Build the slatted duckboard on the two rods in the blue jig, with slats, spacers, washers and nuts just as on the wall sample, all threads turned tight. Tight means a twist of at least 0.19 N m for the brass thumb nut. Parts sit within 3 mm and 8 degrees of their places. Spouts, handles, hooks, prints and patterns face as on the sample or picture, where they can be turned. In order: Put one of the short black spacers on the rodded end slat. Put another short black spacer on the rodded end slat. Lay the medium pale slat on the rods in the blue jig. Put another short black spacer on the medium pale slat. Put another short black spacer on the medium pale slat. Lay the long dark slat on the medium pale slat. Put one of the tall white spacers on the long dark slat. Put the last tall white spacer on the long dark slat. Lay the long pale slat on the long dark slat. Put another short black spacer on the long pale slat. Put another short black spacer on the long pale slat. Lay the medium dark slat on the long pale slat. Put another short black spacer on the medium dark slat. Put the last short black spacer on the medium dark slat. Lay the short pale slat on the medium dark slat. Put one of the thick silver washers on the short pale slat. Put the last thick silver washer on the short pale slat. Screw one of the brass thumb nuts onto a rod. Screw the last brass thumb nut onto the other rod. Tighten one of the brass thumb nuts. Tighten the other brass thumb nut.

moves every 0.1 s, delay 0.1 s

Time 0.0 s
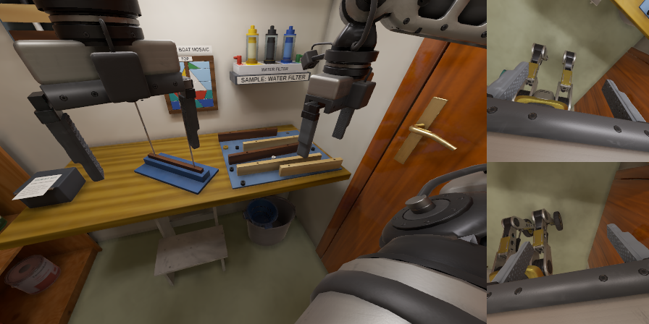C536 R544544324500600500580500560110e608503295 L473533296500600500580500559110e422493248 E464536

hold
R500498500 L500498500
R500492500e500492500 L500492500e500492500
R500484500e500484500 L500484500e500483500
R500478500e500478500 L500478500e500478500
R500474500e499476500 L500474500e501477500
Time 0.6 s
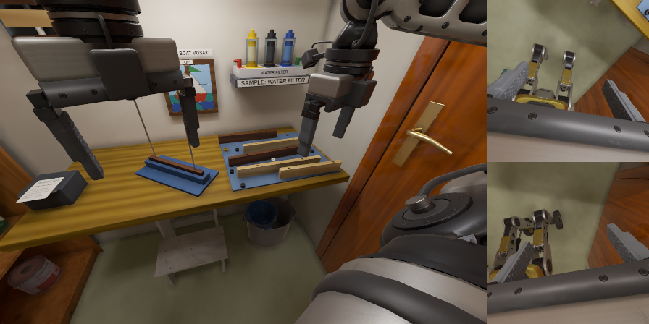C536 R544543324500600500580500560110e608503295 L473532296500600500580500559110e422493248 E464536

R500474500e499476500 L500474500e501477500
R500477500e500477500 L500476500e501478500
R500478500e500478500 L500478500e500478500
R500479500e500479500 L500479500e500478500
R500479500e500479500 L500480500e500479500
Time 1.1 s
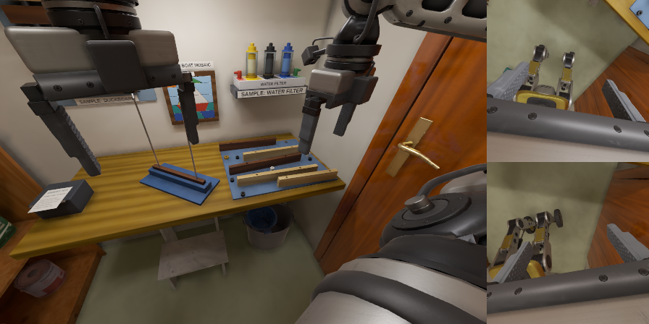C536 R544542324500600500580500560110e608503294 L473531296500600500580500559110e423493248 E464536

R500480500e500480500 L500480500e500480500
R500482500e500481500 L500482500e499481500
R500488500e501484501 L500488500e498483501
L500495500
hold
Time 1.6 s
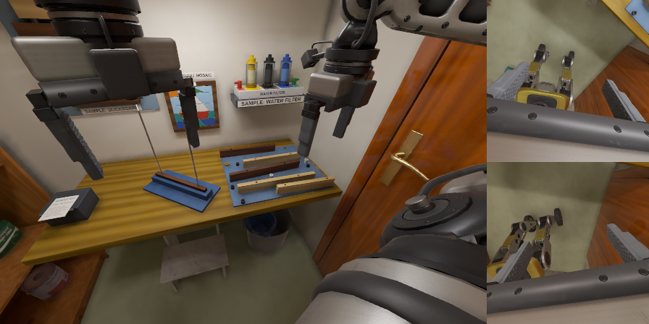C536 R544544324500600500580500560110e608504295 L473533296500600500580500559110e422494248 E464536

hold
hold
hold
hold
R499500500500501501500
R497501500499502502500
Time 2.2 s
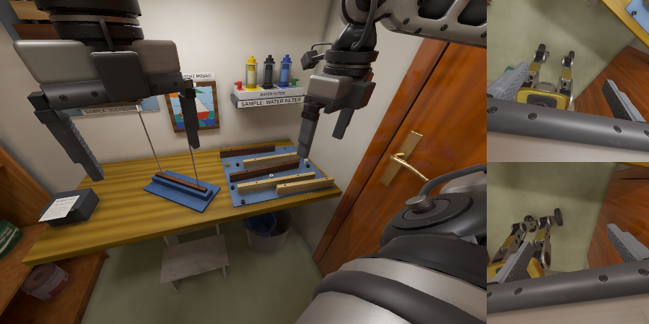C536 R544544324500600500580500560110e608504295 L473533296500600500580500559110e422493248 E464536

R494502500498504503500
R490503501498506505500
R487503502497508507500
R484503502496511509500
R481504502494513510500
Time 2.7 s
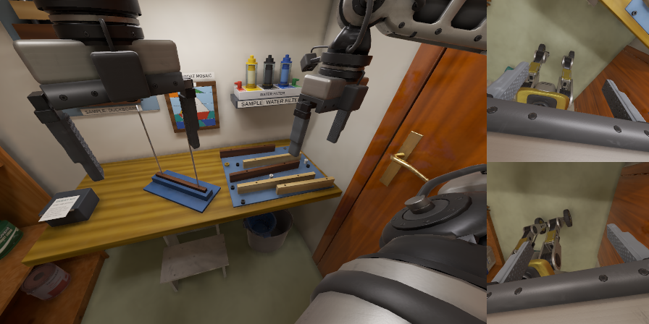C536 R539545324491599496586510550110e608505296 L473533296500600500580500559110e422493248 E464536

R478504502492515511500e500511509
R475504503491517512500e500513510
R473502504489520514500e500514510
R471501504486522515500e500514509 L500500500
R469500505484524515500e499515510
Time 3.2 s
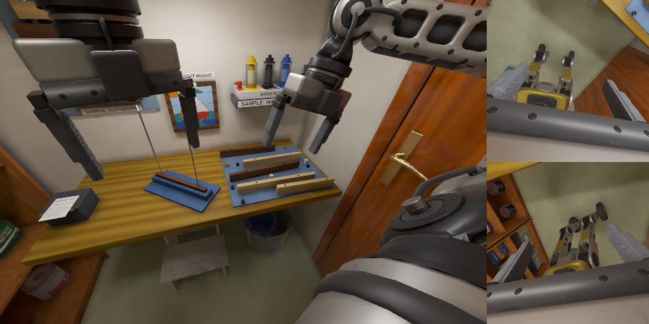C536 R526547325466593486592536517110e608512302 L473533296500600500580500559110e422493248 E464536

R468499507481526515500e499517510
R467496509478527515500e498518511
R467495512474528515500e498520511
R468493515471530516500e497521510
R469492519467531516500e497522509
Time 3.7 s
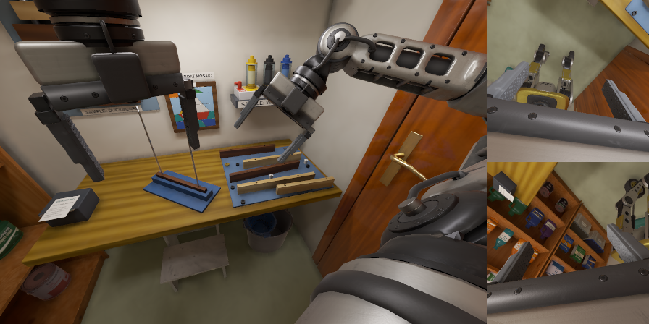C536 R508546330433571477571553454110e606521307 L473533296500600500580500559110e422493248 E464536

R471491522464531515500e496521509
R473492525460531515500e497522508
R476493527456530515500
R479494528453528514500
R483497528449527514500
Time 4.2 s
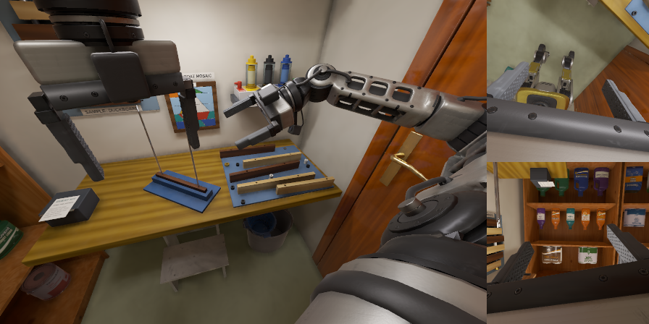C536 R494541343407533485518506402110e604534311 L473533296500600500580500559110e422493248 E464536

R486500527446525514500
R489503525443523513500
R491508524441522514500
R494514523439521514500
R498521523438521513500
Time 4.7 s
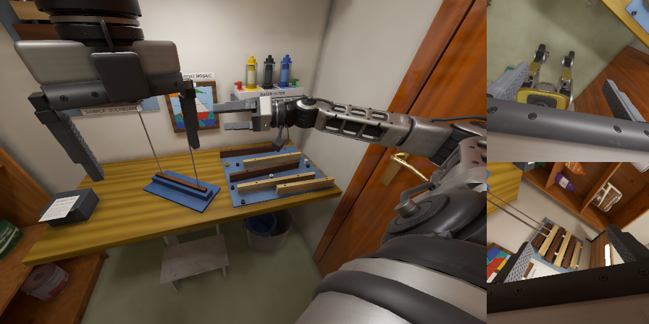C536 R488543357401506510490416446110e603540312 L473533296500600500580500559110e422493248 E464536

R501527522438521513500
R504534521438522514500
R507541520438525514500
R513544521439528513500e498509500
R518540522446531512500e499503501
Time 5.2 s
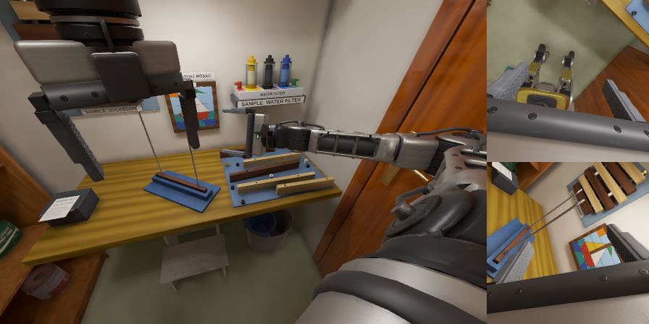C536 R490561368411514543515419557110e602545312 L473533296500600500580500559110e422493248 E464536

R523530524457532509500e498502502
R526519524468530505500e499504501
R529511522476527502500e498504501
R529505518480525499500e496503503
R529504512481523498500e498503502
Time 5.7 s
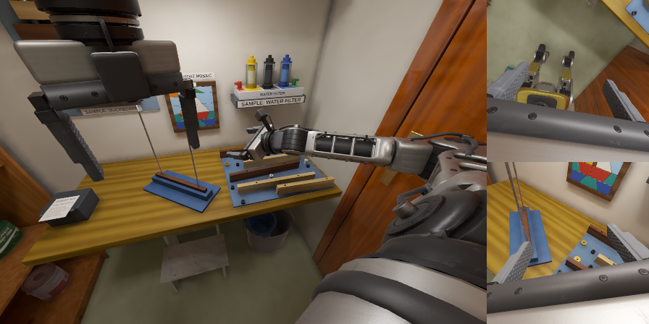C536 R503574380439542567561471573110e601546313 L473533296500600500580500559110e422493248 E464536

R528504505482520497500e497503502
R527506499482518497500e497503502
R524505494483516497500e497503502
R522505490483514496500e496503503
R521506487483513496500e498502502
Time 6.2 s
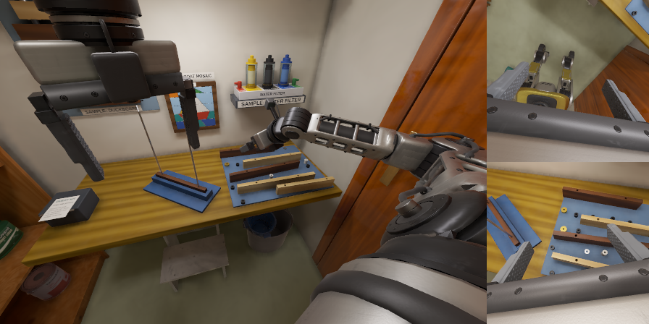C536 R517576381466568565583489555110e600548314 L473533296500600500580500559110e422493248 E464536

R521506485484512497500e498502501
R521507484484512497500
R521508484484513497500
R521508485484514497500
R521508485485514498500e499502500
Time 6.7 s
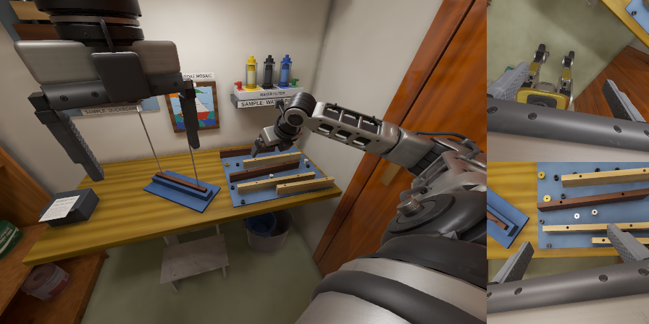C536 R528580372484587547593498536110e600547314 L473533296500600500580500559110e422493248 E464536

R519508486486513498500e500501500
R517508487487512498500e500500500
R515505490490511498500
R511504491492509498500
R508502494495507499500
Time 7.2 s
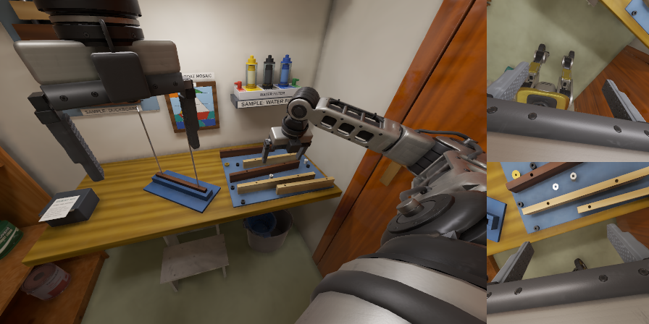C536 R537583366496596528599500514110e600547314 L473533296500600500580500559110e422493248 E464536

R504501496497504499500
hold
hold
hold
L494500496
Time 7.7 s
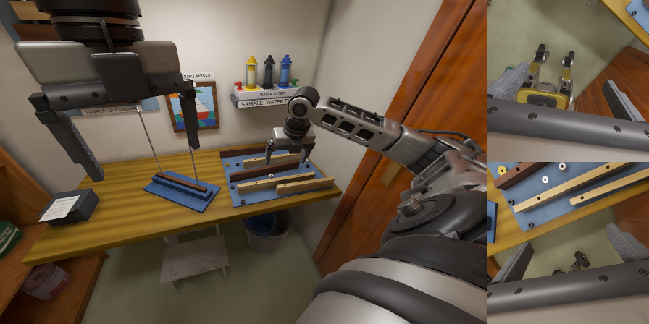C536 R539584364498597525600500509110e600547314 L473533296500600500580500559110e422494248 E464536

L487500490
R500500500 L476500482
L468500475
L462500471
L461499470
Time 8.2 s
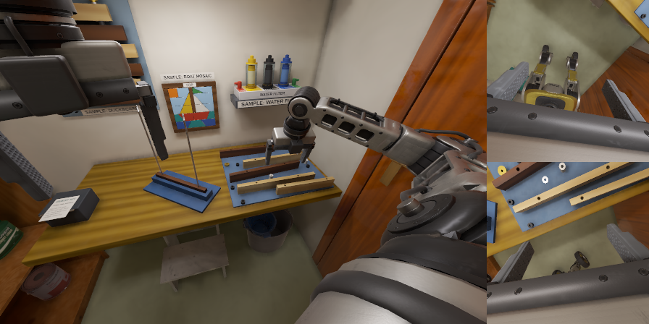C536 R539584364498597525600500509110e600547314 L460533286500600500580500559110e409496237 E464536

L460499469e471505462
L460500469e476498455
L460500469e478501455
L461499470e480508458
L461500470e482512459
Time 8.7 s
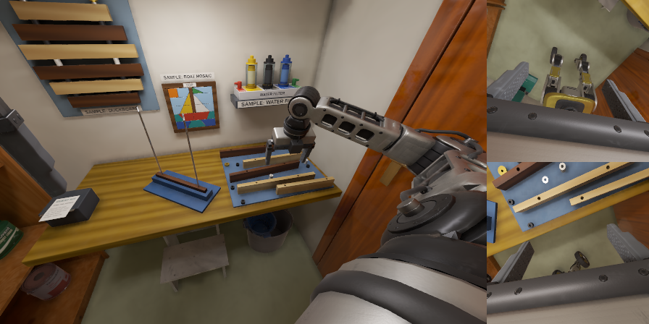C536 R539584364498597525600500509110e600547314 L438533269500600500580500559110e395498215 E464536

L460500470e487508456
L461499471e490508457
L465499473e492512463
L473500480e495511474
L483500487e498505482
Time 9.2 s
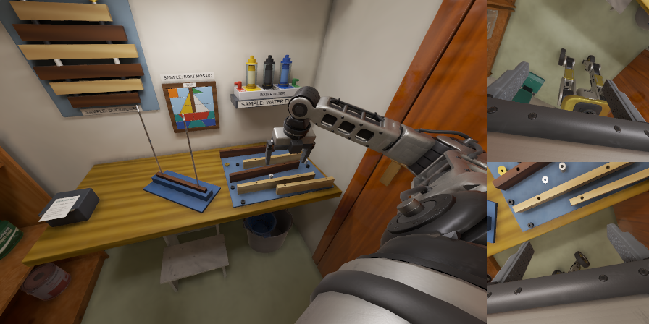C536 R539584364498597525600500509110e600547314 L419533255500600500580500559110e390504194 E464536

L492500494e500500491
hold
hold
hold
B500500496
B500500485
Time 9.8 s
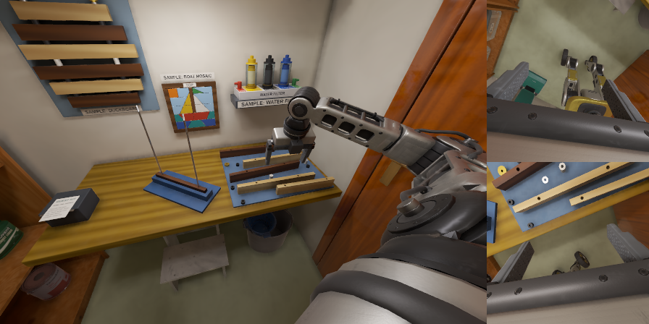C536 R539584364498597525600500509110e600547314 L417533253500600500580500559110e390504192 E464536

B500500470
R501500500 L501500501 B500500454
R502500500 B500500442
B500500434
R501500500 B500500430
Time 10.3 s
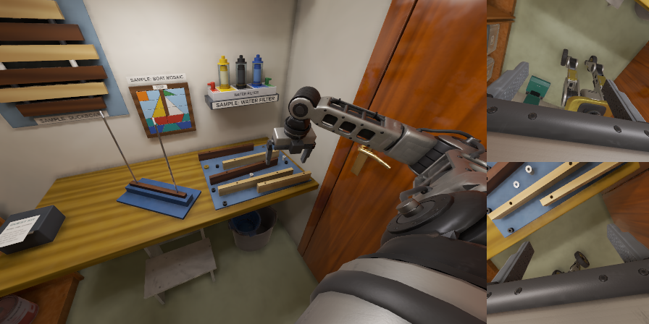C536 R539584364498597525600500509110e600546314 L417533253500600500580500559110e390504192 E464536

L500500501 B500500430
B500500434
L500500500 B500500442
B500500454
B500500468
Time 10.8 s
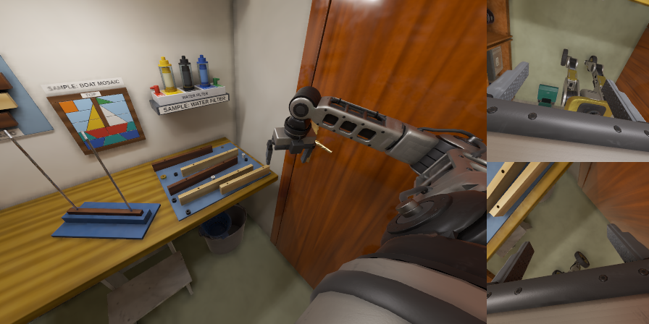C536 R539584364498597525600500509110e600546314 L417533253500600500580500559110e390504192 E464536

R499500500 L499500499 B500500484
R498500500 L499500498 B504500501
B515500517
R498500501500500500500 B528501532
B541502544
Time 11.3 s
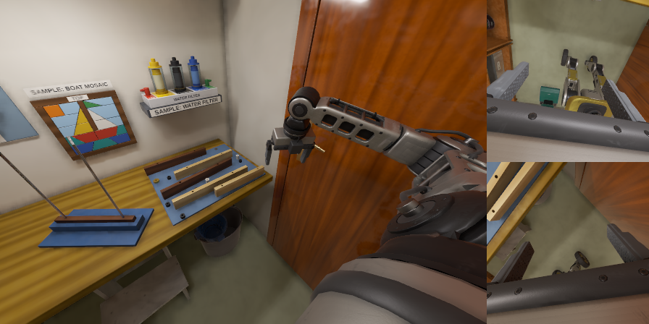C536 R538584364498597525600500509110e599547315 L417533253499600500580500560110e389504192 E464536

B551502554
R498500500 B558503562
L499500500 B561504567
B562504568
R499500500 B560504566
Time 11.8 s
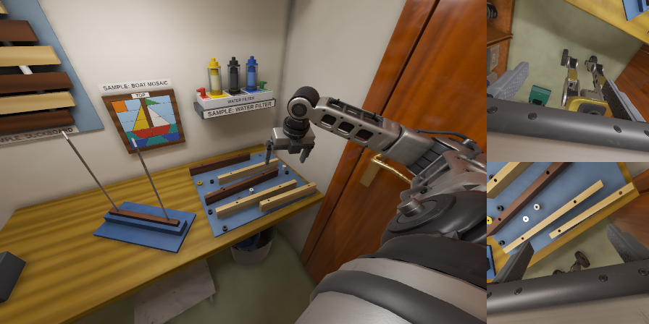C536 R538584364498597525600500509110e600547314 L417533253500600500580500560110e390504191 E464536

B555503560
B547502551
R501499499 L501500499 B537502540
B525501527
R502499498 B511500513
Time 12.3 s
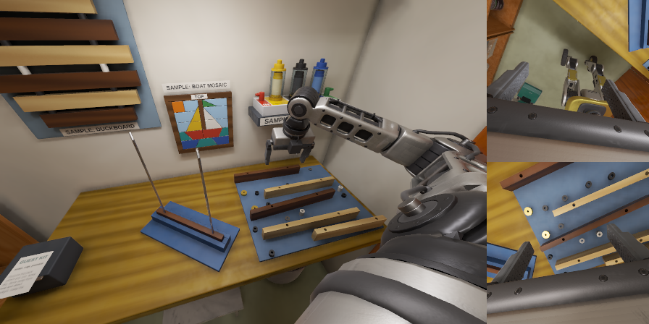C536 R539584364498597524600500509110e600548314 L417533253500600500580500559110e390504191 E464536

R503499498 L502499499
hold
hold
hold
hold
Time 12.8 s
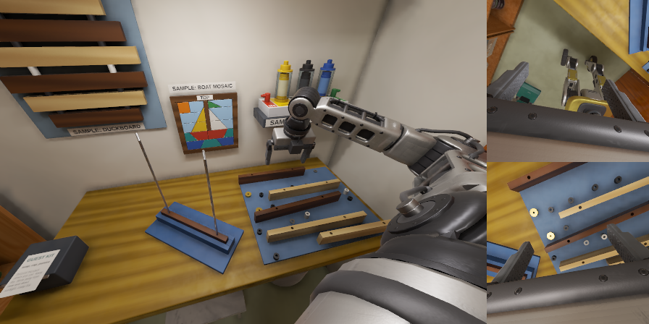C536 R539584364498597525600500509110e600547314 L417533253500600500580500559110e390504192 E464536

hold
hold
E505490
E513475
E519466
E516472
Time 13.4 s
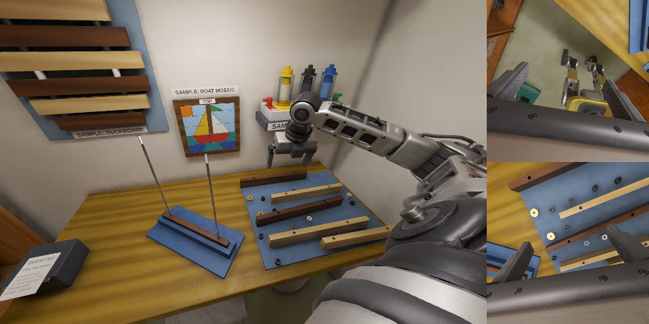C533 R543585363499597525600500506110e603548311 L418534255500600500582500557110e389506195 E465533

hold
hold
hold
hold
hold
hold
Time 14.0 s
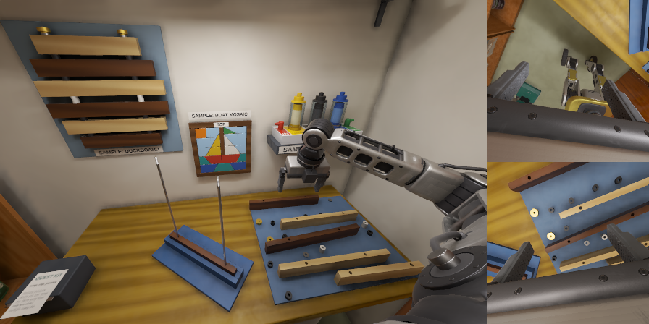C528 R549587360500597525600500502110e606550306 L419536258500600500585500553110e388507199 E468529

R497506503502504499460
R494512506504508498460
R492518509506511498460
R491521511508514498460
R490522512509515497500
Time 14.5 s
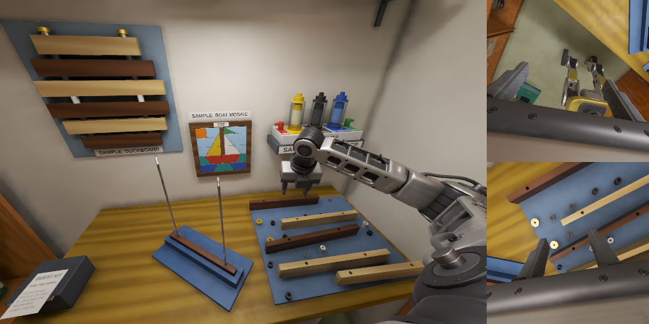C528 R546594364507594532599498486030e601558308 L419536258500600500585500553110e388507199 E468529

R490522512509515497500
R490522512509515497500
R490522512508515497500
R490522511508515497500
R490522511509515497500
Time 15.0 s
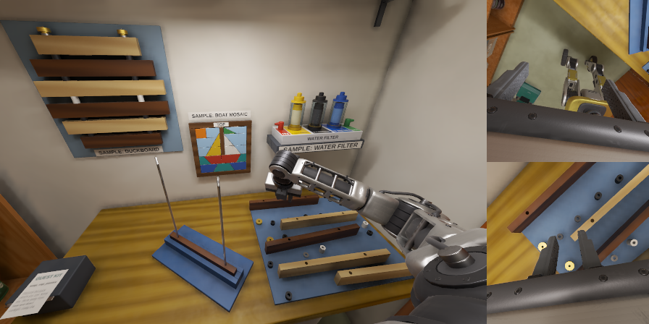C528 R540606370523588542591497458030e589571312 L419536258500600500585500553110e388507199 E468529

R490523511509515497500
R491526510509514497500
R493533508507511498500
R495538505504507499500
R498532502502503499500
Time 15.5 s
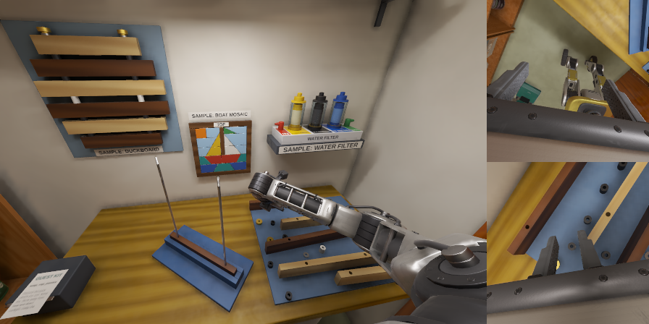C528 R536622375537580547579500438030e577581311 L419536258500600500585500553110e388507199 E468529

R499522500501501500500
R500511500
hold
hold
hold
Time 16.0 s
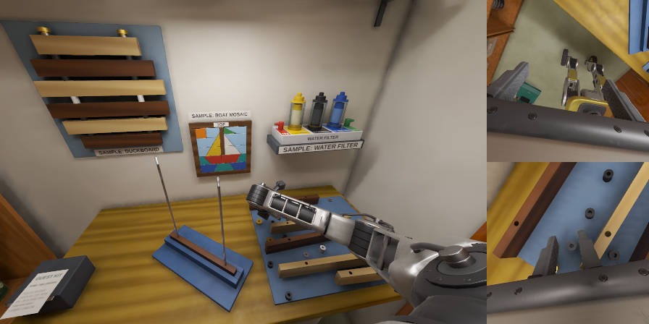C528 R536628375538580547578500437030e576583310 L419536258500600500585500553110e388507199 E468529

hold
hold
R500507500
R499515500
R499524500e496504498
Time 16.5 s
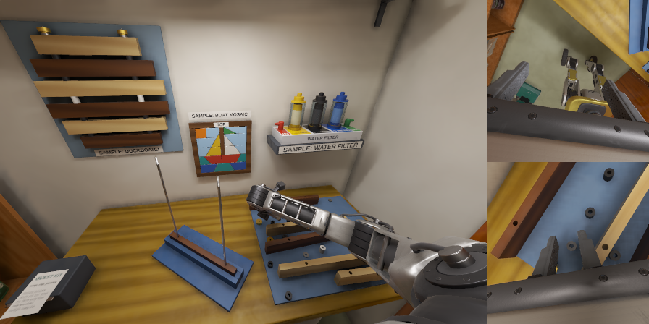C528 R536631375538580547578500437030e575584310 L419536258500600500585500553110e388507199 E468529

R500528500
R500523500
R500514499
R500506499
hold
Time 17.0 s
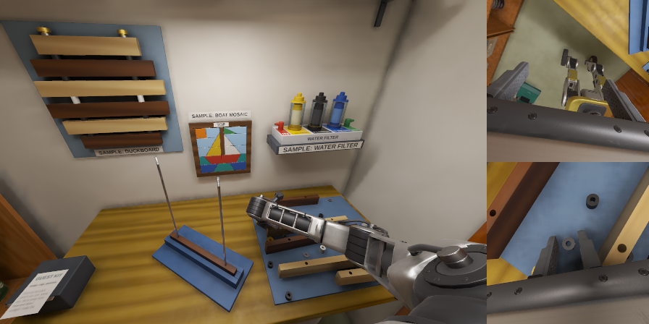C528 R536641375538580547578500437030e574586308 L419536258500600500585500553110e388507199 E468529

hold
R500500500500500500470
hold
hold
hold
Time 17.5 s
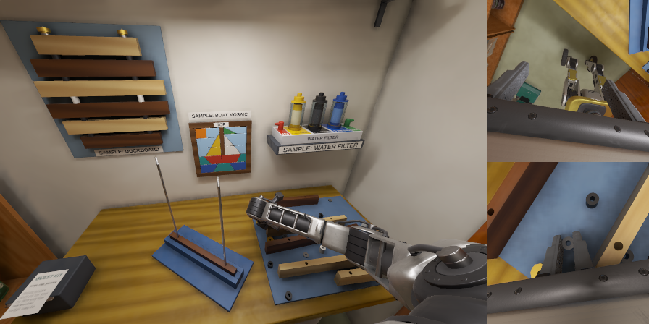C528 R536641375538580547578500437016e574586308 L419536258500600500585500553110e388507199 E468529

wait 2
R500491500
R499480500
R499465501
R499455501500499500500
R493451501500493500500
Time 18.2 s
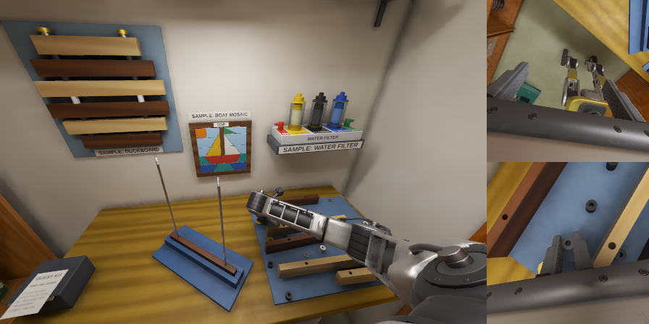C528 R536630375537580547578500438016e576583310 L419536258500600500585500553110e388507199 E468529

R485454501500488499500e505484511
R480463501500484499500
R477471501500482500500
R476476501500481500500
R476476501500481500500
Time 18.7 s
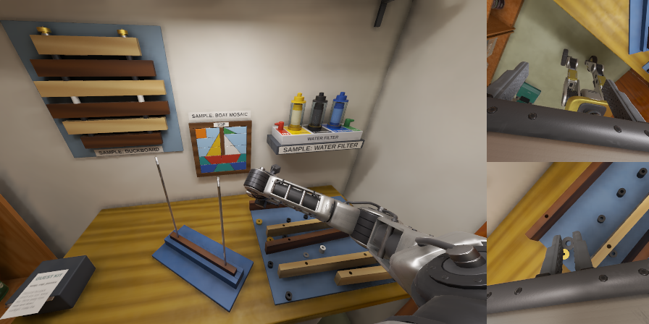C528 R526609375524580556592500460016e578577315 L419536258500600500585500553110e388507199 E468529

R476477501499481500500
R476477500500481500500
R476477500500481500500
R475477499500481500500
R475477499500481501500
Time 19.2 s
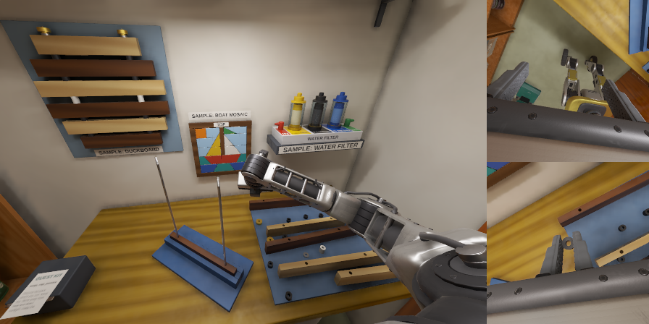C528 R513597376503580560600500495016e576572318 L419536258500600500585500553110e388507199 E468529

R475477498500481501500
R475477497500482500500
R474476496500482500500
R473477495500481500500
R474477494500481500500
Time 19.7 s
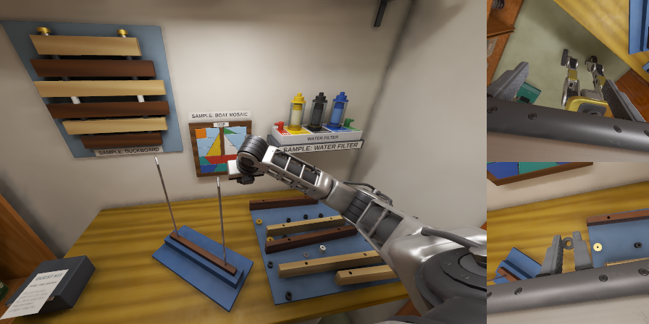C528 R499584374482580558596500530016e572568322 L419536258500600500585500553110e388507199 E468529

R473477493500481500500
R472476492500481501500
R472476490500481501500
R472476489500481500500e485487509
R471477488500481500500
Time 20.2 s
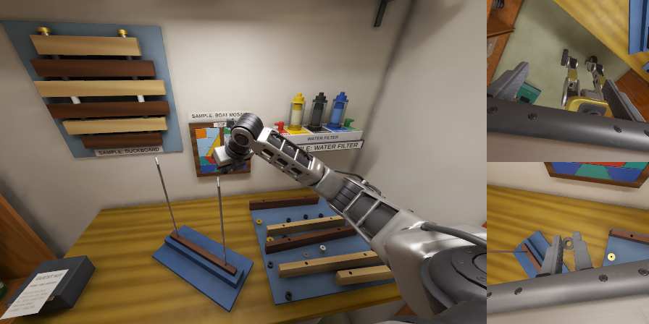C528 R485571369463580547579500561016e564563327 L419536258500600500585500553110e388508199 E468529

R471477487500481500500
R471477485500481500500
R470477484500481500500
R470477484500482500500
R470477485500482500500
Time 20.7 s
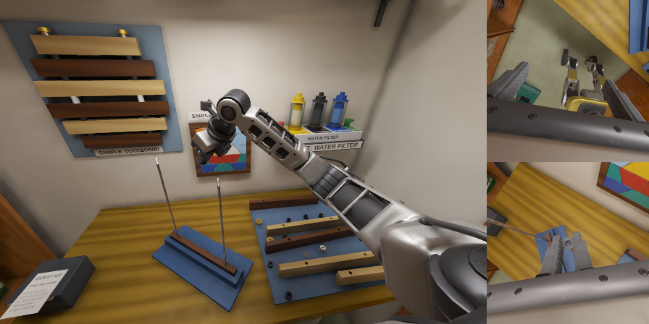C528 R469559361449580531552500585016e552557330 L419536258500600500585500553110e388507199 E468529

R471477485500481500500
R471477484500481500500
R471476484500481501500
R472477484500481501500
R474483485500483500500
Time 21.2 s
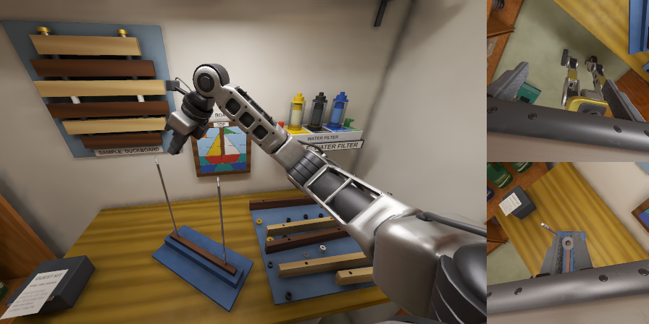C528 R453546353441580511519500598016e537548331 L419536258500600500585500553110e388507199 E468529

R477491486500485500500
R485502492500490500500
R493511497
R498510500
R500504500500500500500
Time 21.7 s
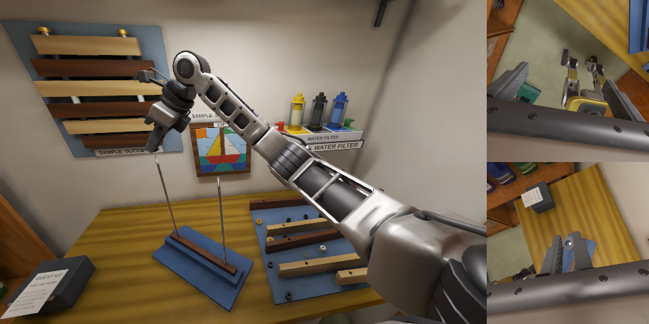C528 R444545348440580500501500600016e531547330 L419536258500600500585500553110e388507199 E468529

hold
hold
R500503500
R500506500
R500506500
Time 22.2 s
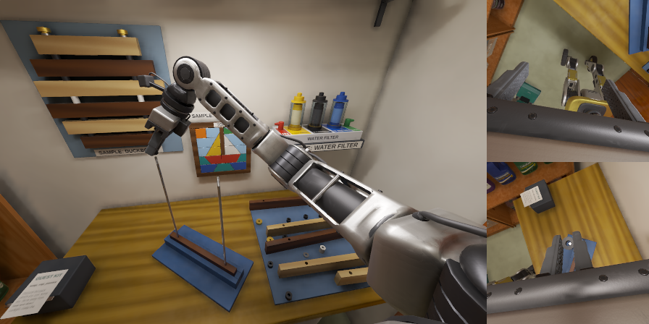C528 R444547348440580500500500600016e531547330 L419536258500600500585500553110e388507199 E468529

R500505500
R500505500
R500504500
R500502500
hold
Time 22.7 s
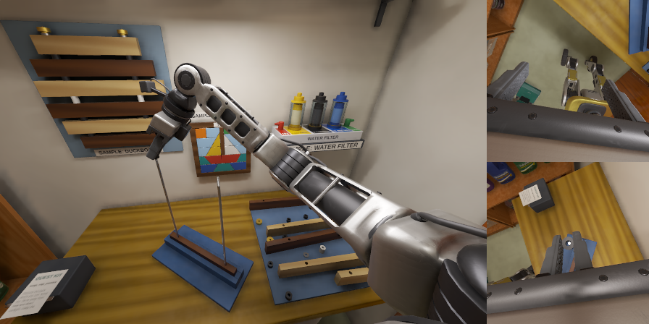C528 R444549348440580500500500600016e532549330 L419536258500600500585500553110e388507199 E468529

hold
R500503500
R500507500
R500510500
R500510500
R500509500
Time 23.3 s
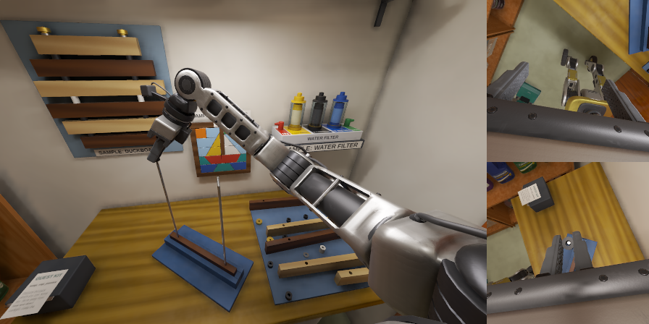C528 R444552348440580500500500600016e533551329 L419536258500600500585500553110e388507199 E468529

R500507501
R500504501
hold
hold
R500507500
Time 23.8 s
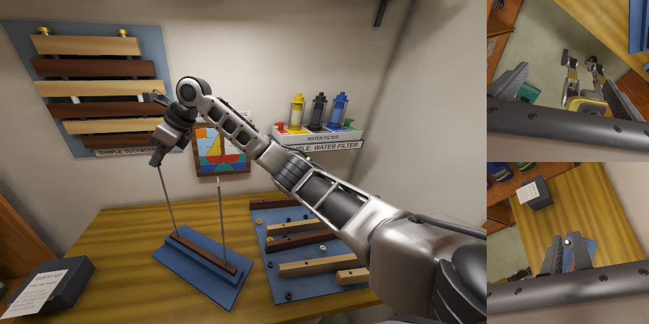C528 R444554348440580500500500600016e533552329 L419536258500600500585500553110e388507199 E468529

R500516500
R500530500
R500540500
R500546500
R500547500
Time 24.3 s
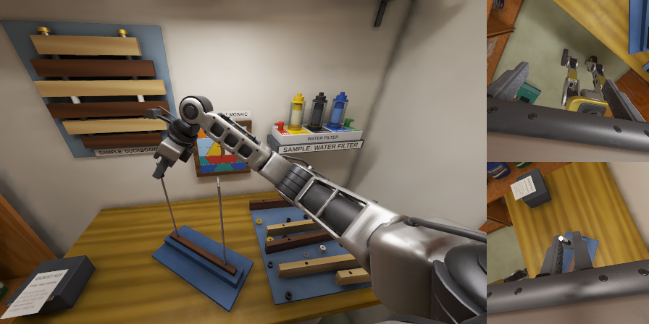C528 R444569348440580500501500600016e537562327 L419536258500600500585500553110e388507199 E468529

R500548500
R501548500
R501548500
R500547500
R500547500
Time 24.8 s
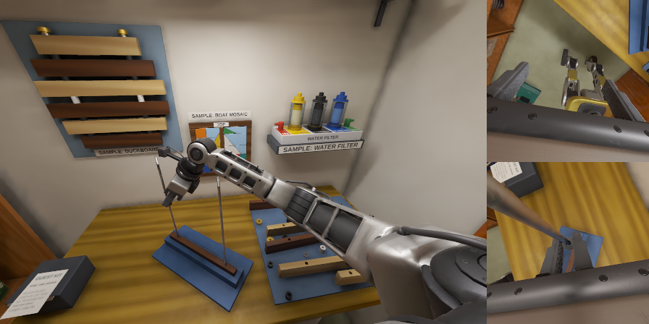C528 R444594348440580500500501600016e542574322 L419536258500600500585500553110e388507199 E468529

R500547499
R500548500
R500547500
R500540500
R500531500
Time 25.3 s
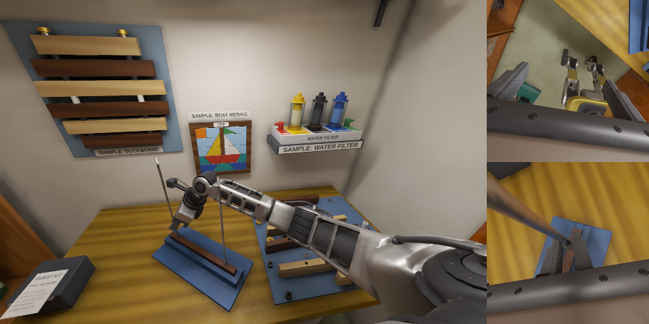C528 R444620348440580500500501600016e542583316 L419536258500600500585500553110e388507199 E468529

R500521500
R500513500e500501499
R500505500
hold
R500500500
